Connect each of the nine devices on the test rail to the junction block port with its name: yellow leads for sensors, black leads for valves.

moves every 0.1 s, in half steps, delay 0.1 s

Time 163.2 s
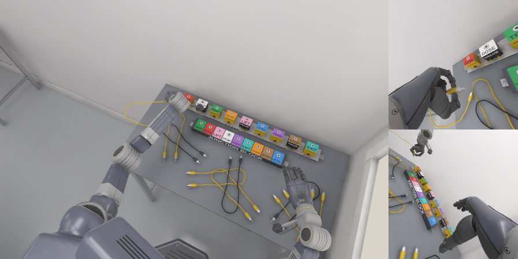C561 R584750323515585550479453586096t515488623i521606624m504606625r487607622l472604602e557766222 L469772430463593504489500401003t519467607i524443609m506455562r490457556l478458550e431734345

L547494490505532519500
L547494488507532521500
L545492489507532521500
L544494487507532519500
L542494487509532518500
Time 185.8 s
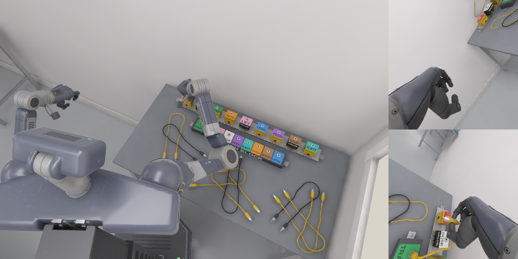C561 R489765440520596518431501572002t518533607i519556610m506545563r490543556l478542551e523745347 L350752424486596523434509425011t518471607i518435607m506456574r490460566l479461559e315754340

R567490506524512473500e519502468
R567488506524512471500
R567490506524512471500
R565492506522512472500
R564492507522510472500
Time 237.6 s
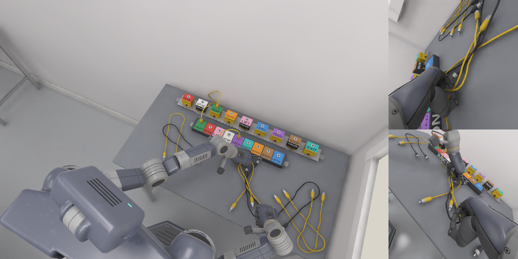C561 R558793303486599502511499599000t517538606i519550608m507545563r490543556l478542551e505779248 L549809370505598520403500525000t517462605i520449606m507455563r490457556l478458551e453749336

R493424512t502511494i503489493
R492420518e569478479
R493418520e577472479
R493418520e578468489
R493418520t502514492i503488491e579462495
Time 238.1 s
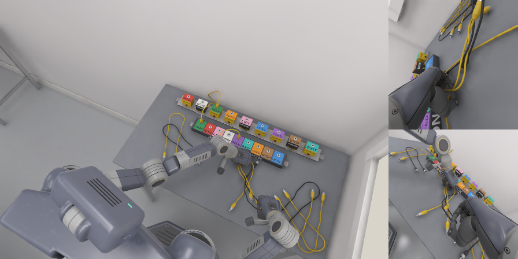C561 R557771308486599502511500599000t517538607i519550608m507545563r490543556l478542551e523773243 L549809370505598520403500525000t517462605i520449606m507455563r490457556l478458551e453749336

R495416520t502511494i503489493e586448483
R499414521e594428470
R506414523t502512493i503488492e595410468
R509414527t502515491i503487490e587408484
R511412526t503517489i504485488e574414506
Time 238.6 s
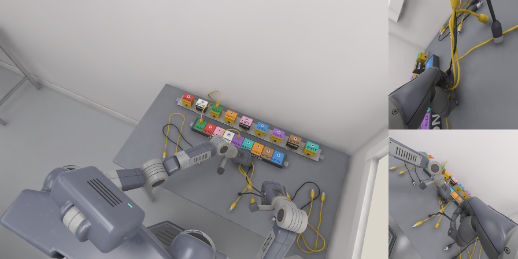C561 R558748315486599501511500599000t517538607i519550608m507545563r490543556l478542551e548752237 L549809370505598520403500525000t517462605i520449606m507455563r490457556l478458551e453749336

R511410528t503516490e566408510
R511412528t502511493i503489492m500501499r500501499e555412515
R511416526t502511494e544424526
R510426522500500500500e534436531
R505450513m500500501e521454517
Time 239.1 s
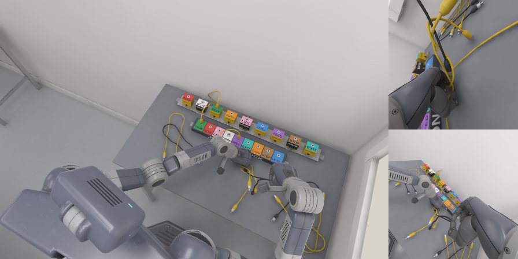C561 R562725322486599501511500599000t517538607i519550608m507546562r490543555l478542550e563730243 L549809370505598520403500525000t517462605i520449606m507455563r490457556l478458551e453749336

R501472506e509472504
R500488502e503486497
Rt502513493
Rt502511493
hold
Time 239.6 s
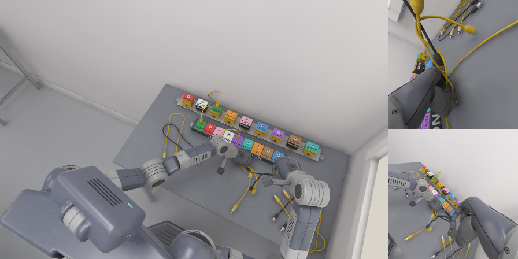C561 R563722324486599502511500599000t517538607i519550608m507545563r490543555l478542550e564726243 L549809370505598520403500525000t517462605i520449606m507455563r490457556l478458551e453749336

hold
hold
hold
hold
hold
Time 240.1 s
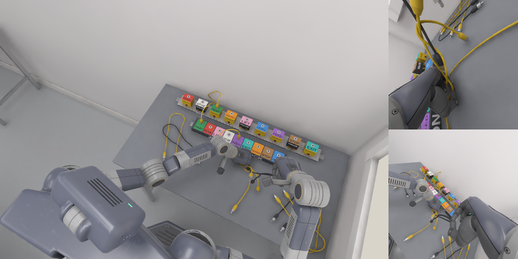C561 R563722324486599502511500599000t517538607i519550608m507545563r490543555l478542550e564726243 L549809370505598520403500525000t517462605i520449606m507455563r490457556l478458551e453749336

hold
hold
hold
hold
hold
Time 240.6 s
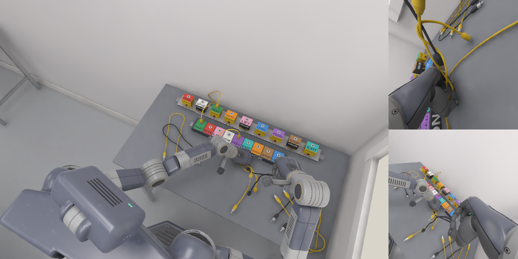C561 R563722324486599502511500599000t517538607i519550608m507545563r490543555l478542550e564726243 L549809370505598520403500525000t517462605i520449606m507455563r490457556l478458551e453749336

hold
hold
hold
hold
hold
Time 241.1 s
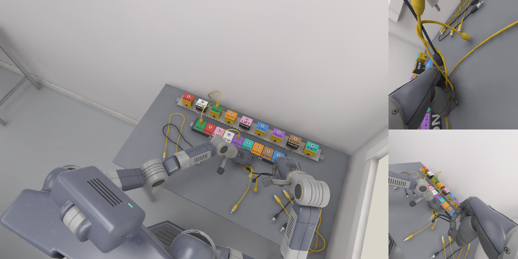C561 R563722324486599502511500599000t517538607i519550608m507545563r490543555l478542550e564726243 L549809370505598520403500525000t517462605i520449606m507455563r490457556l478458551e453749336

hold
hold
hold
hold
hold
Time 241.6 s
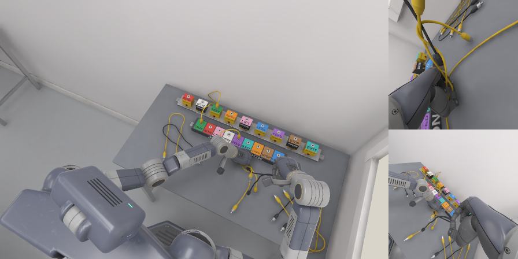C561 R563722324486599502511500599000t517538607i519550608m507545563r490543555l478542550e564726243 L549809370505598520403500525000t517462605i520449606m507455563r490457556l478458551e453749336

hold
hold
hold
hold
hold
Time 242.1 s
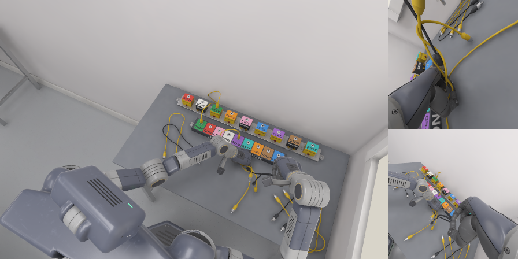C561 R563722324486599502511500599000t517538607i519550608m507545563r490543555l478542550e564726243 L549809370505598520403500525000t517462605i520449606m507455563r490457556l478458551e453749336

hold
hold
hold
hold
hold
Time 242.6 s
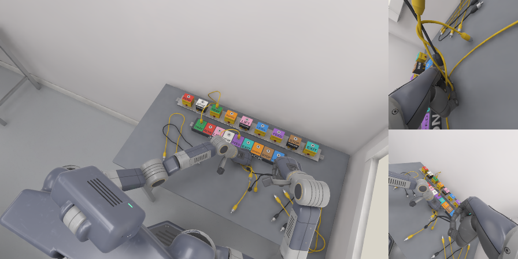C561 R563722324486599502511500599000t517538607i519550608m507545563r490543555l478542550e564726243 L549809370505598520403500525000t517462605i520449606m507455563r490457556l478458551e453749336

hold
hold
hold
hold
hold
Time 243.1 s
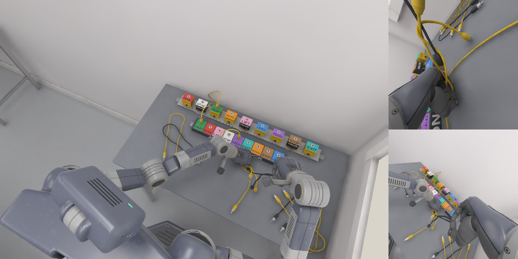C561 R563722324486599502511500599000t517538607i519550608m507545563r490543555l478542550e564726243 L549809370505598520403500525000t517462605i520449606m507455563r490457556l478458551e453749336

hold
hold
hold
hold
hold
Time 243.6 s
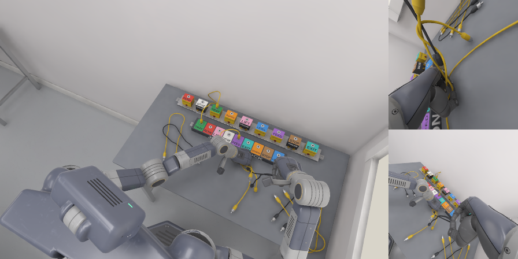C561 R563722324486599502511500599000t517538607i519550608m507545563r490543555l478542550e564726243 L549809370505598520403500525000t517462605i520449606m507455563r490457556l478458551e453749336

hold
hold
hold
hold
R497492495502500500500
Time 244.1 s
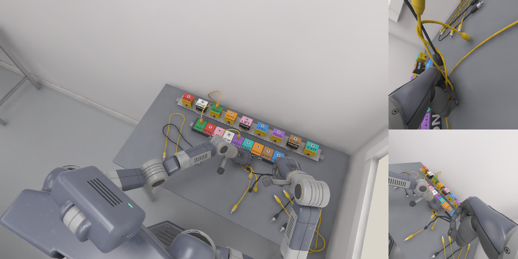C561 R563722324486599502511500599000t517538607i519550608m507545563r490543555l478542550e564726243 L549809370505598520403500525000t517462605i520449606m507455563r490457556l478458551e453749336

R497486486506500499500
R497472472514500499500
R498456457520500499500
R500448449524500498500
R500444444526500498500
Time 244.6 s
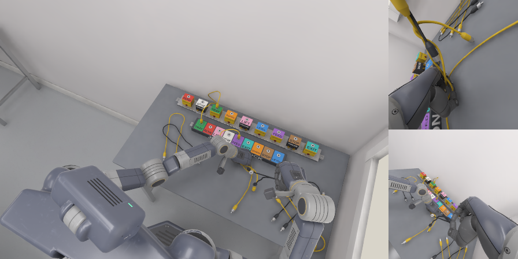C561 R563713316487598516511485598000t517538607i519550608m507545563r490543555l478542550e561729237 L549809370505598520403500525000t517462605i520449606m507455563r490457556l478458551e453749336

R499444445526500498500t502512494
R499446447524500498500t502513493e486508468
R499446447524500498500t502512493e486506468
R499446445526500498500t502512494
R500448449524500498500t502513493
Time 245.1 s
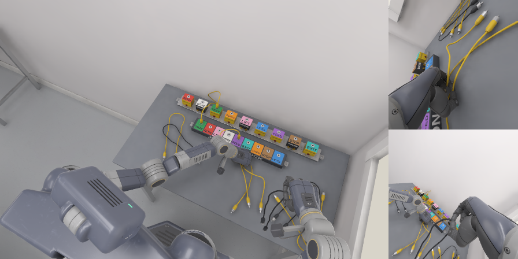C561 R564696300490590543510458590000t517538607i519550608m507545563r490543555l478542550e557732228 L549809370505598520403500525000t517462605i520449606m507455563r490457556l478458551e453749336

R499454455522500499500t502515491i503487490
R499470469514500499500t502514492
R498484484508500498500t502511494i503489493
R497492495
hold
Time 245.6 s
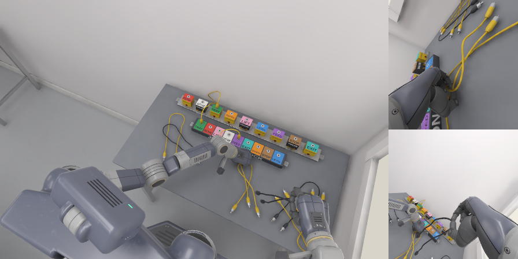C561 R564690295492585551510449586000t517538607i519550608m507545563r490543555l478542550e556733226 L549809370505598520403500525000t517462605i520449606m507455563r490457556l478458551e453749336

hold
hold
hold
hold
R496500499
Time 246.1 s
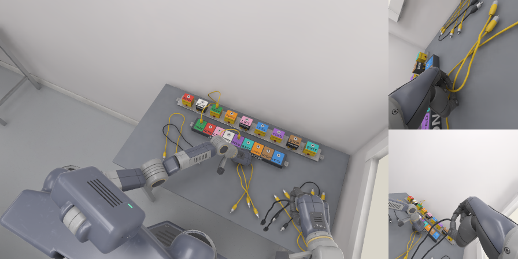C561 R564690295492586551510450586000t517538607i519550608m507545563r490543555l478542550e556733226 L549809370505598520403500525000t517462605i520449606m507455563r490457556l478458551e453749336

hold
hold
hold
hold
hold
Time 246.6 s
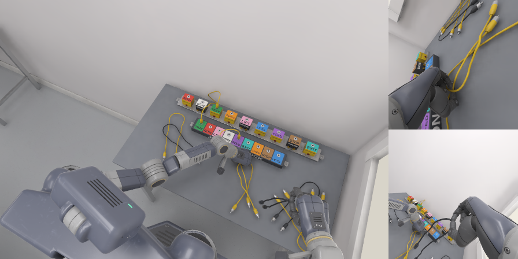C561 R564691295492586551510450586000t517538607i519550608m507545563r490543555l478542550e556733226 L549809370505598520403500525000t517462605i520449606m507455563r490457556l478458551e453749336

hold
hold
hold
hold
hold
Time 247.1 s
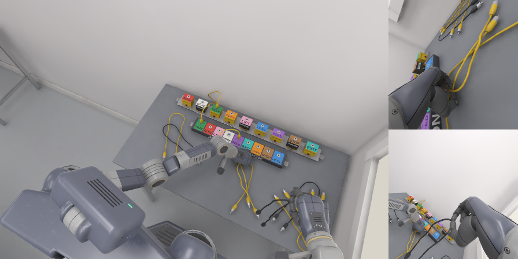C561 R564691295492586551510450586000t517538607i519550608m507545563r490543555l478542550e556733226 L549809370505598520403500525000t517462605i520449606m507455563r490457556l478458551e453749336

hold
hold
hold
hold
hold
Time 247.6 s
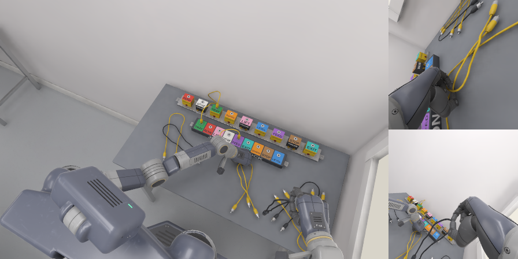C561 R564691295492586551510450586000t517538607i519550608m507545563r490543555l478542550e556733226 L549809370505598520403500525000t517462605i520449606m507455563r490457556l478458551e453749336

hold
hold
hold
hold
hold
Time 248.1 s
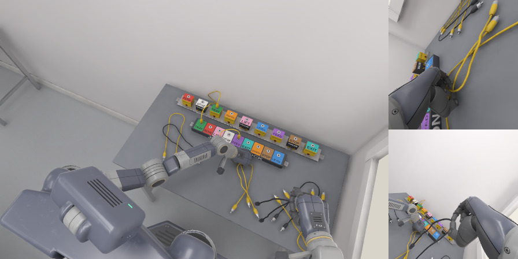C561 R564691295492586551510450586000t517538607i519550608m507545563r490543555l478542550e556733226 L549809370505598520403500525000t517462605i520449606m507455563r490457556l478458551e453749336

hold
hold
hold
hold
hold
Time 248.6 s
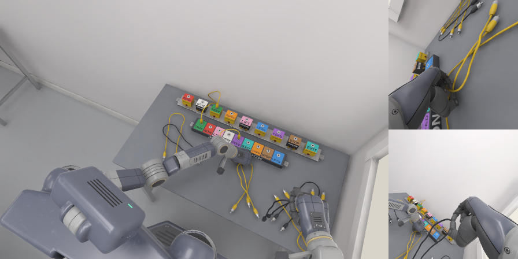C561 R564691295492586551510450586000t517538607i519550608m507545563r490543555l478542550e556733226 L549809370505598520403500525000t517462605i520449606m507455563r490457556l478458551e453749336

hold
hold
hold
hold
hold
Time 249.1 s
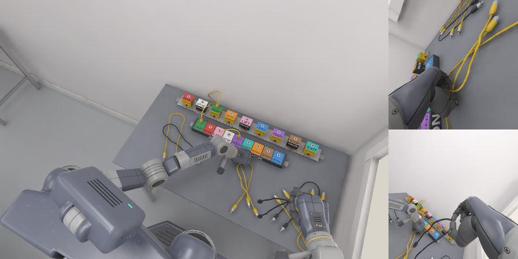C561 R564691295492586551510450586000t517538607i519550608m507545563r490543555l478542550e556733226 L549809370505598520403500525000t517462605i520449606m507455563r490457556l478458551e453749336

hold
hold
hold
hold
hold
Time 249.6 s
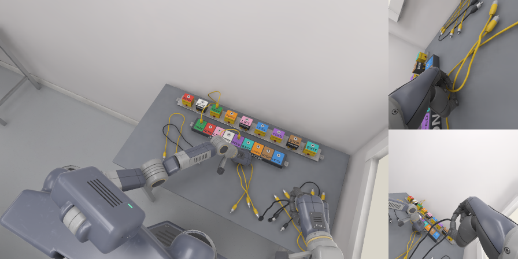C561 R564691295492586551510450586000t517538607i519550608m507545563r490543555l478542550e556733226 L549809370505598520403500525000t517462605i520449606m507455563r490457556l478458551e453749336

hold
hold
hold
hold
hold
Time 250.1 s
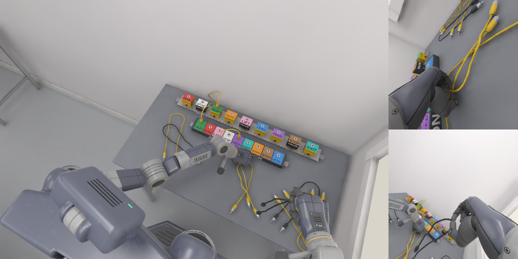C561 R564691295492586551510450586000t517538607i519550608m507545563r490543555l478542550e556733226 L549809370505598520403500525000t517462605i520449606m507455563r490457556l478458551e453749336

hold
hold
hold
hold
hold
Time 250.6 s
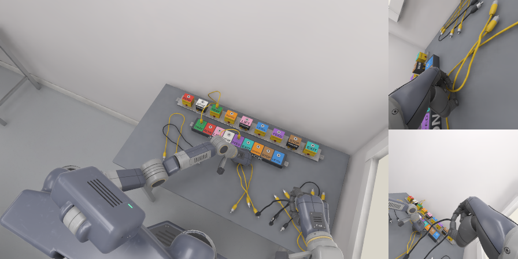C561 R564691295492586551510450586000t517538607i519550608m507545563r490543555l478542550e556733226 L549809370505598520403500525000t517462605i520449606m507455563r490457556l478458551e453749336

hold
hold
hold
hold
hold
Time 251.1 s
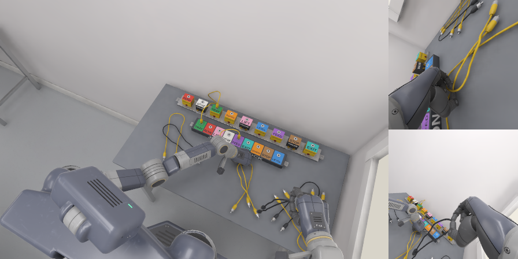C561 R564691295492586551510450586000t517538607i519550608m507545563r490543555l478542550e556733226 L549809370505598520403500525000t517462605i520449606m507455563r490457556l478458551e453749336

hold
hold
hold
hold
hold
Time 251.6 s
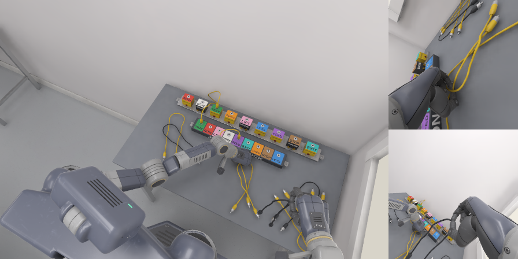C561 R564691295492586551510450586000t517538607i519550608m507545563r490543555l478542550e556733226 L549809370505598520403500525000t517462605i520449606m507455563r490457556l478458551e453749336

hold
hold
hold
hold
hold
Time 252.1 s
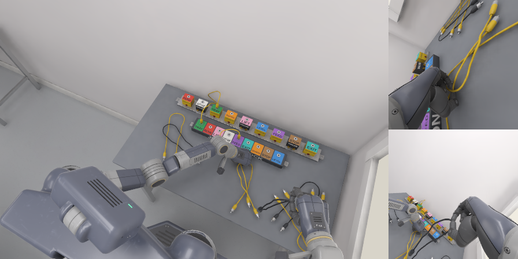C561 R564691295492586551510450586000t517538607i519550608m507545563r490543555l478542550e556733226 L549809370505598520403500525000t517462605i520449606m507455563r490457556l478458551e453749336

hold
hold
hold
hold
hold
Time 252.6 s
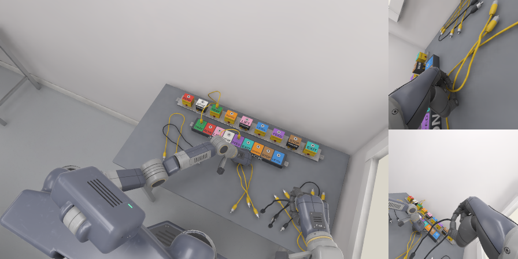C561 R564691295492586551510450586000t517538607i519550608m507545563r490543555l478542550e556733226 L549809370505598520403500525000t517462605i520449606m507455563r490457556l478458551e453749336

hold
hold
hold
hold
hold
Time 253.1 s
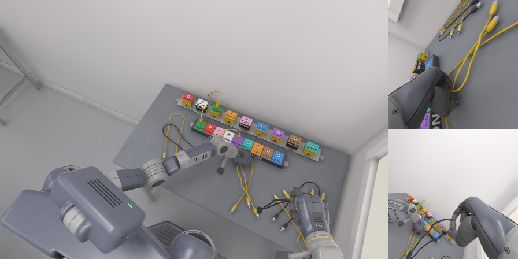C561 R564691295492586551510450586000t517538607i519550608m507545563r490543555l478542550e556733226 L549809370505598520403500525000t517462605i520449606m507455563r490457556l478458551e453749336

hold
hold
hold
Lt503482490i503515490m500500501r499501501l500501501
Lt501498501i500499500m499501505r500503503l501502502
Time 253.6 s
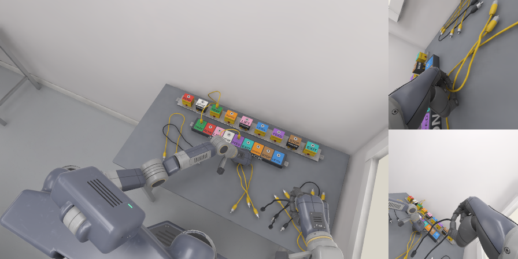C561 R564691295492586551510450586000t517538607i519550608m507545563r490543555l478542550e556733226 L549809370505598520403500525000t517462605i520449606m507455563r490457556l478458551e453749336

Lt498518505i496478505m499501509r500503508l500501504
Lt497524505i496472505m500501509r500501505l501501505
Lt497526504i495470504m500500506r500500503
Lt498520501i497476502m500500503r500500502l500500502
Lt499514500i498483501l500500502
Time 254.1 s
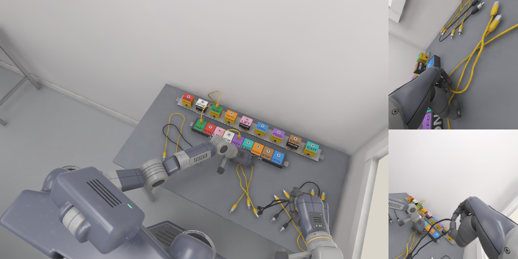C561 R564691294492586551510450586000t517538607i519550608m507545563r490543555l478542550e556733226 L549808370506598520403500525035t514487610i515418611m506456574r490460563l478460557e453749336

Li499489500r500500502
Li500494500r500500502
Lt501501500i500498501r500500502l500500501
Lt502500501i500501502
Lt502498501i500503502
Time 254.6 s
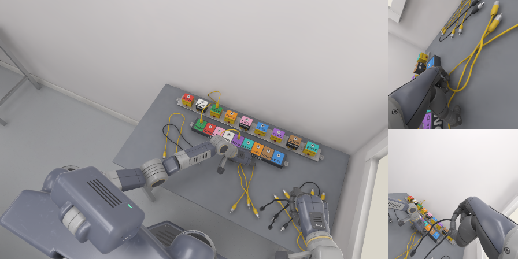C561 R564691295492586551510450586000t517538607i519550608m507545563r490543555l478542550e556733226 L549808370506598520403501525046t514494610i514411611m506457574r490460566l478460559e453749336

L493506498t502497501i500504502l501501501
L493504498t502496501i501505501
L495494497t501496501i501507501
L497480497t501497500i501508500
L497458497t500498500
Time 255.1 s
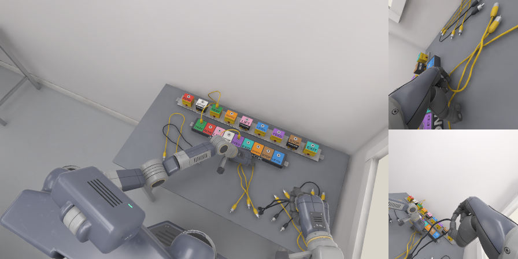C561 R564691295492586551510450586000t517538607i519550608m507545563r490543555l478542550e556733226 L549807370505598520403500525037t516489611i515417613m506457574r490460566l479461560e453749336

L495436495
L490424492
L487414491
L487412491i500499500
L487418491
